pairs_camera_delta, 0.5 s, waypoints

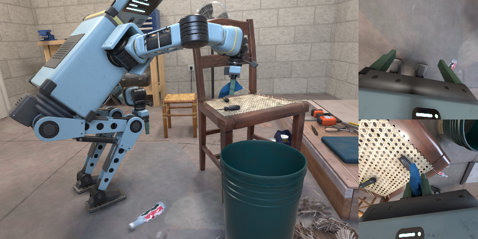R 242 -127 1134, -6 95 31, -17 29 -94, 15. L -216 58 1427, 5 95 30, 61 21 -76, 110. Camera 782, -5 -95 -30

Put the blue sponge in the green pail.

R: position x=+25 y=+83 z=-178 rotation rx=-4.3 ry=+16.9 rz=-8.0 grip=-5
